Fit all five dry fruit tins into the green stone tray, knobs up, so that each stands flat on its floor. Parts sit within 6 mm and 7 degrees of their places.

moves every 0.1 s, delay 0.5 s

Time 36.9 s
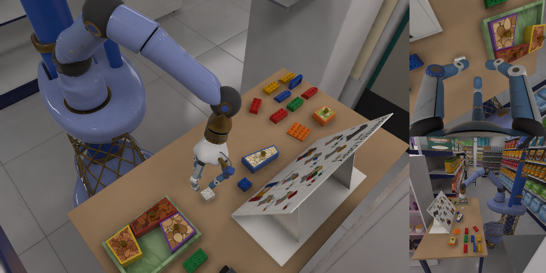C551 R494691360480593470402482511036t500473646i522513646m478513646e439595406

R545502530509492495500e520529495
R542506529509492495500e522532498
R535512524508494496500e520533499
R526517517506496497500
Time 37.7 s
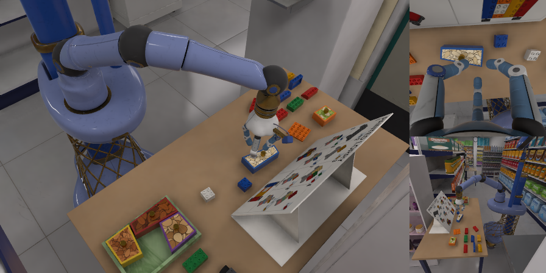C551 R534693390498600495401497484038t500473647i523513647m477514647e454614405

R500500500
hold
hold
R500500499t500502500i499500500m501500500
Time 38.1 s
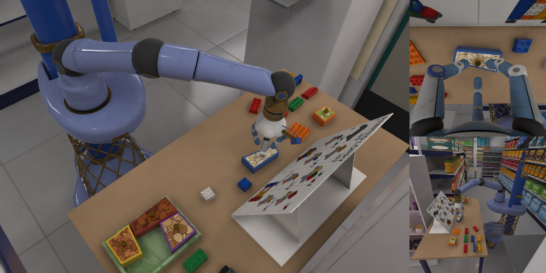C551 R540699394500600499402500480038t500473647i523513647m477514647e460623406

R500503499t500506500i495497500m504497500
R500506500499500499500t500506500
R500509500t500506500i495497500m504497500
R499511500t500506500i495497500m505498500
R500512499t500506500i495497500m505498500
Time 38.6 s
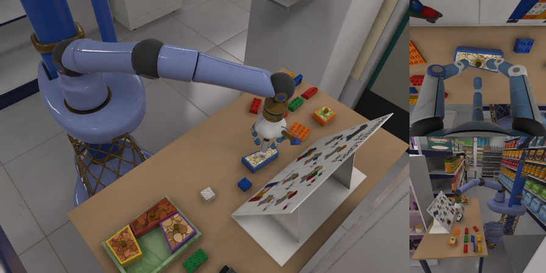C551 R540699394500600500402500481038t500473647i523513647m477514647e460624406

R500510500t500506500i495497500m505498500
R500506500t500506500i495497500m505497500
R500503500t500506500i495497500m505497500
R500501500500501500500t500501500i497498500m505497500
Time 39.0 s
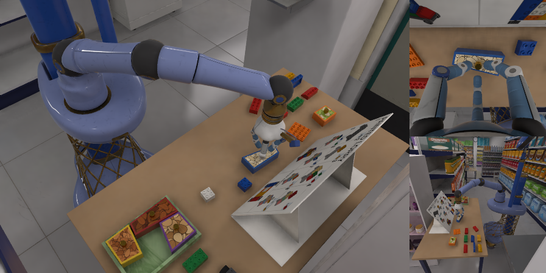C551 R540702394501600499402501481026t500480647i518510647m481511647e460624405

Rt500505497i494497497m505497497
R499501500500500500500t500509494i489494493m510494493
Rt500513493i485492490m514492491
R500500500t500512494i486492491
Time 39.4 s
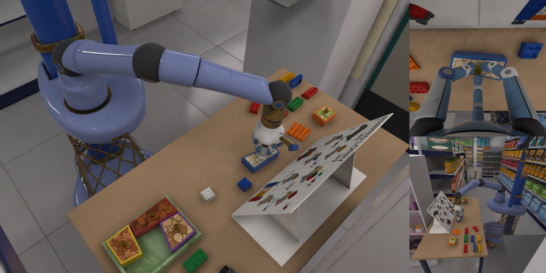C551 R540706394501600499402501481013t500487648i513507647m486508647e460626405

hold
R500498500
R499492499m513491492
R497483498
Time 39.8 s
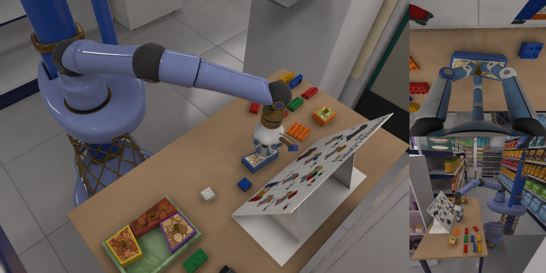C551 R540707394501600499402501481010t500488647i511506647m487508647e460626404

R491470492
R484460485500499500500
R474464474
R466474467
R460486461501499501500
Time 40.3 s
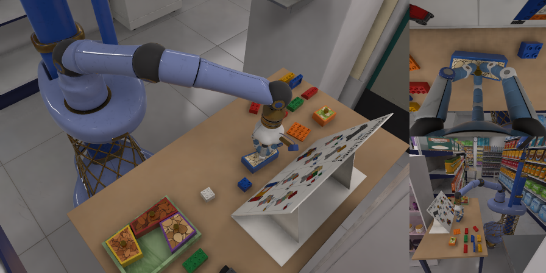C551 R540705394501600499402501481010t500489646i511506646m487508646e460625404

R457494458501498501500
R456498458
R455499458500499501500e468487485
R456500458500498501500
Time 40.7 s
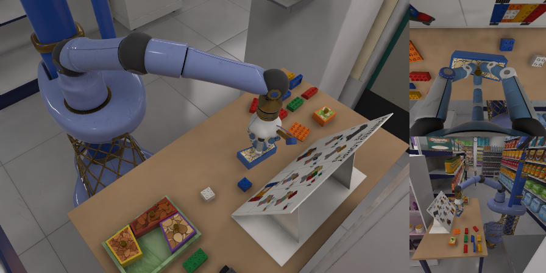C551 R533691387502600499402501480010t500489646i511506646m487507646e453615401

R456500457
R456500457500499500500
R456499458500498500500
R456499458
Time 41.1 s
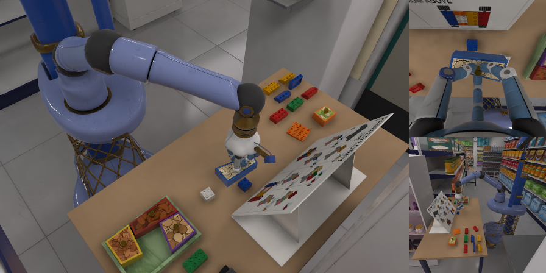C551 R515687369501600499402501479010t500489646i511506646m487507646e437608391

R457500458500499501500
R457499458500498501500
R457500458
R459501461
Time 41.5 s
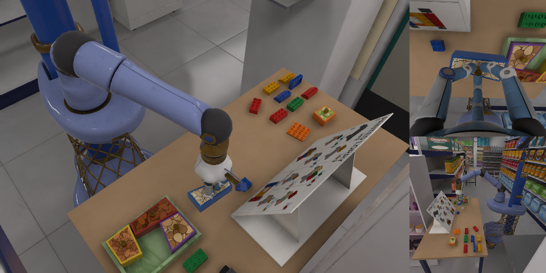C551 R496688350501600499403501476010t500489646i511506646m487507646e424604384

R461503463499499500500e486508491
R469509471t500511495m514492492
R478514479499499501500
R488514488
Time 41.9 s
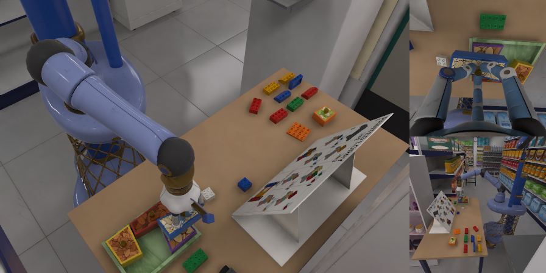C551 R477687331501600500404501474010t500489646i511506646m487507646e413606378

R495509495
R498504499500500500500
hold
hold
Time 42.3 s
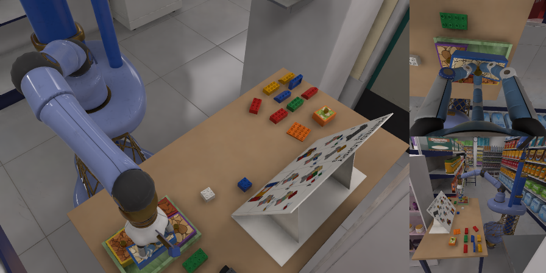C551 R460690315501600500404501472010t500489647i511506646m487507646e406611374

R500499500
hold
hold
hold
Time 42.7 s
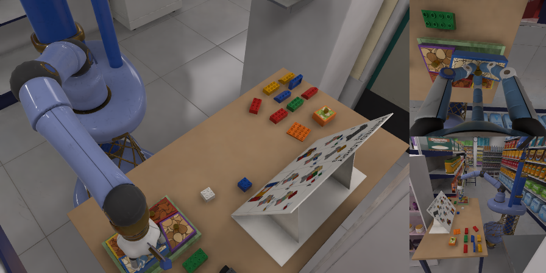C551 R457694311500600500404500472010t500489647i511506646m487508646e405614372

R501500499500499500500
R501501499500498499500
R501501499
R500502500500499500500
R500503500500499500500
R500504500
R500505500
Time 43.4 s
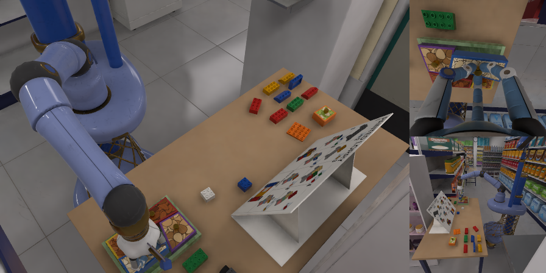C551 R457694311500600500404500471010t500489647i511506646m487508646e405614372

R500505500
R500504500
R499504500
R500504500
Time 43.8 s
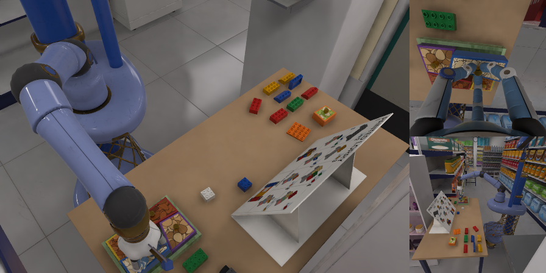C551 R457695311501600500405501469010t500489647i511506646m487508646e405615371

R500504500
R500504501
R500505501
R500505500
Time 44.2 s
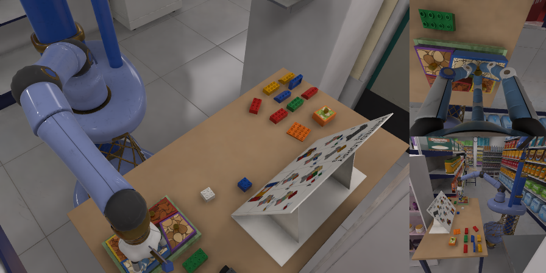C551 R457698311501600500405501469010t500489647i511506646m487508646e405616371

R500504500
R500504500
R500504499
R500505499
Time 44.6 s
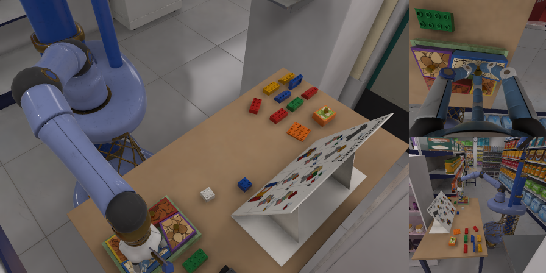C551 R457700311501600500405501469010t500489647i511506646m487508646e405616370

R500504500
R500502500
hold
hold
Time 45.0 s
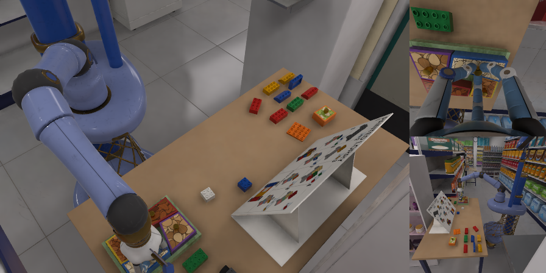C551 R457702311501600500405501469010t500489647i511506646m487508646e405617370

Rt500505497i493496496m508496496
R500499500t500501500i499500500m501500500
Rt500499500i501500500m499500500
Rt500499500i501501500m499501500
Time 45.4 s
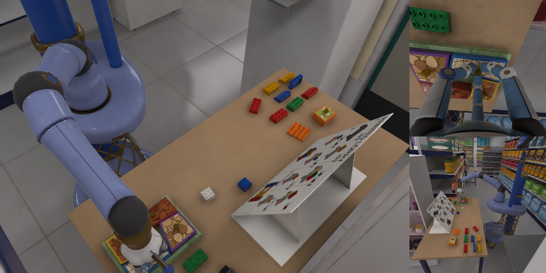C551 R457704311501600500405501469010t500489647i511506646m487508646e405618369

Rt500498499i502501499m499501499
Rt500497499i502501499m498501499
Rt500491500i507504500m493504500
Rt500488500i510505500m490505500
R500495501t500490500m493504500
R501489501m497501500
R505483506500497500500
R510480512500492500500
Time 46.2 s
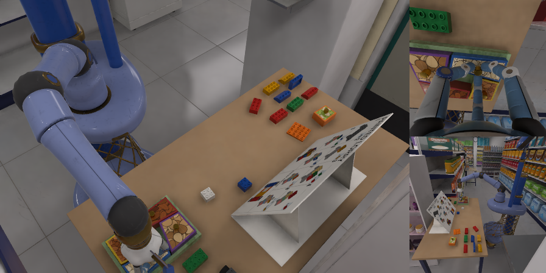C551 R457704311501600500405501469017t500484646i514508646m484509646e405618369

R518483521500487500500
R525492530500482500500
R531498537500478500500
R535499542501476500500
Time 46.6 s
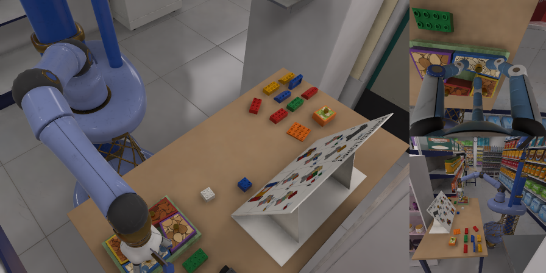C551 R458701311501600499405501469037t500473646i523513646m476513646e405617370

R537499544501475500500
R537500544500474500500
R537500544500474500500e520495509
R537499544500474500500
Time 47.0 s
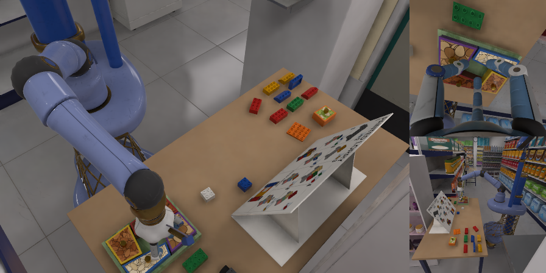C551 R467695322501600499415500448038t500473646i523513646m477513646e406612373

R537499544500474500500
R537500543501475500500
R537500543501474500500
R538500544500474500500
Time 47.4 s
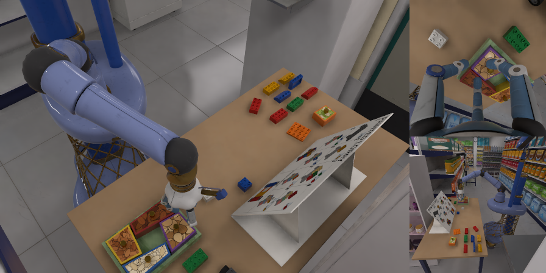C551 R483695341501600499441500419038t500473646i523513646m477513646e412608376

R537500544500475499500
R537499544500474499500
R537499543500474500500
R537500543500475500500
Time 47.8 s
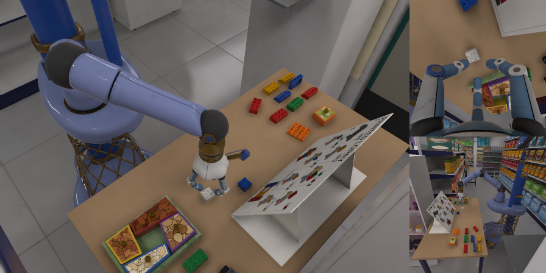C551 R499695361500600500477500403038t500473646i523513646m477513646e422608380

R537501544500474499500
R537500544500474499500
R535499541500476499500
R532500539500477499500
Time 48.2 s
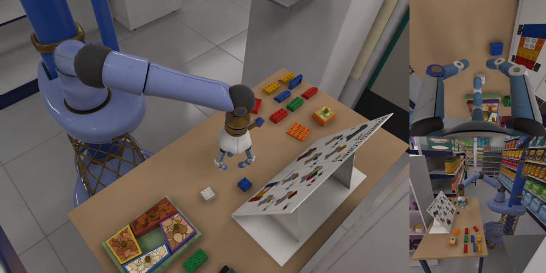C551 R515695381500600500517499401038t500473646i523513646m477513646e434612385

R526502532500481499500
R519504523499487499500
R512505513499492499500
R505507506
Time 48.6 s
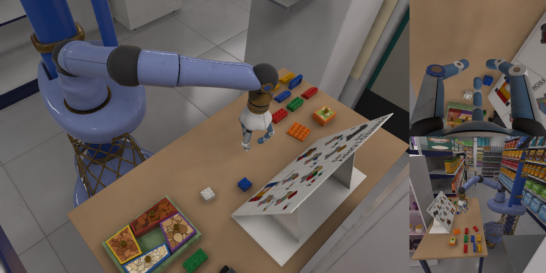C551 R531695400500600500554500416038t500473646i523513646m477513646e449619393

R502505501500499500500
R500502500
hold
hold
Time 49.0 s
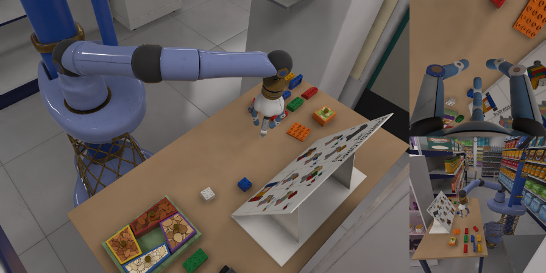C551 R541696413501600499573499432038t500473646i523513646m477513646e460626404

hold
B500503500
B501509500
B502518500
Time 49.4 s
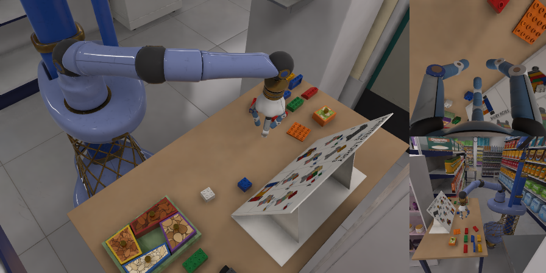C551 R542698414500600499575499433038t500473646i523513646m477513646e462627405

B503526500
B504532499
B504538499
B505544500
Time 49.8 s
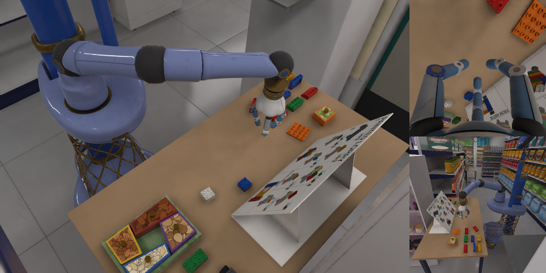C551 R543698414501600499574499433038t500473646i523513646m477513646e462627405

B506548500
B506550499
B505551499
B505550500
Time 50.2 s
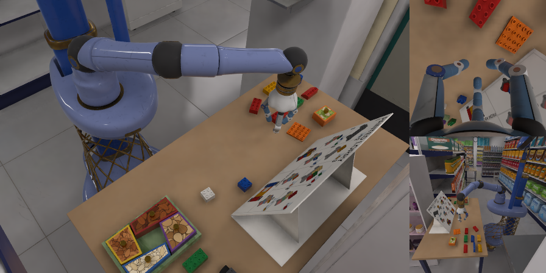C551 R554698419501600499574499433038t500473646i523513646m477513646e472627410

B506549499
B505544499
B504539500
B504534500
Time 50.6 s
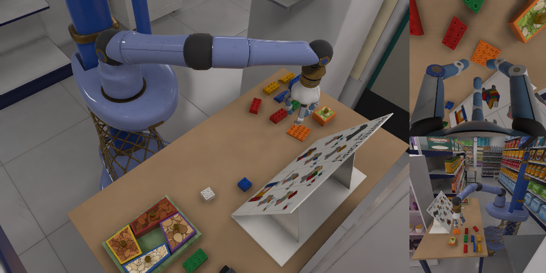C551 R574698428501600499574499433038t500473646i523513646m477513646e490627418

B503527500
B502518500
B501509500
hold
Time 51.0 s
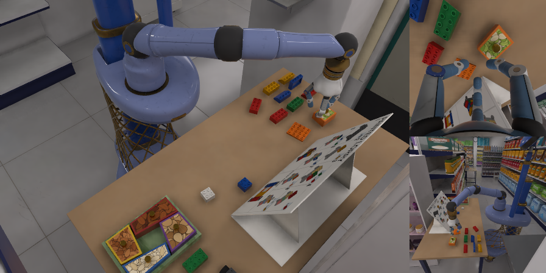C551 R592698436501600499574499433038t500473646i523513646m477513646e509627427

hold
hold
hold
R500503501t500505500i496498500m504498500
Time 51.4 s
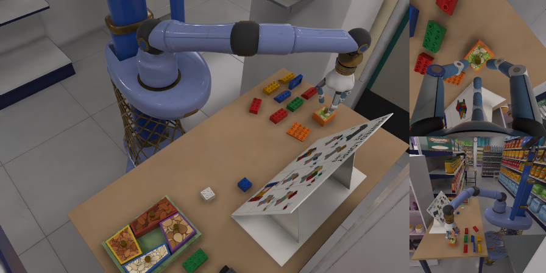C551 R602698441501600499574499433038t500473646i523513646m477513646e520627432

R499507501
R499512501501500501500t500505500m504498500
R500514501t500505500i496498500m504498500
R500513501t500505500m504498500
R499512501t500505500i496498500m504498500
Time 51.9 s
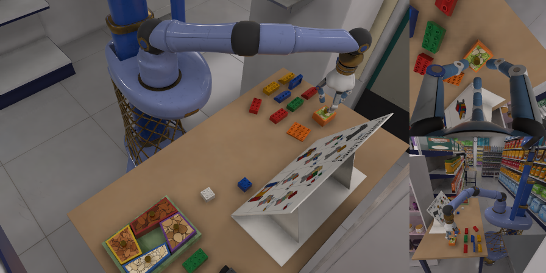C551 R602698441501600499574499433038t500473646i523513646m477513646e521627433

R500508500t500505500i496498500m504498500
R500504500t500505500i496498500m504498500
Rt500505500i496498500m504498500
Rt500505500i496498500m504497500
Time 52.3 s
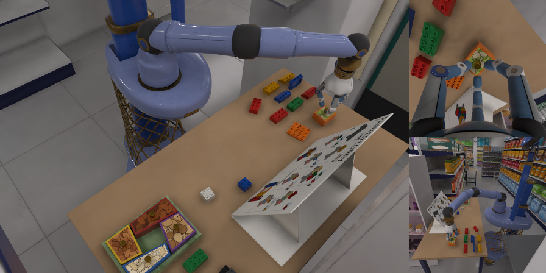C551 R602703441500600500574500433027t500479646i519511646m481511647e522630432

Rt500499500i496498500m500499500
Rt500504498i496497498m505497497
Rt500508495i491495494m510494494
hold
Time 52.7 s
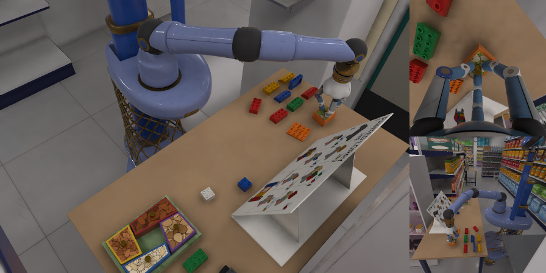C551 R602707442500600500574500433016t500485647i515509646m486508647e522631432

R500498500
R500493500t500507497i492495496
R498485498500501500500
R491472493500505500500
R484463488500510500500
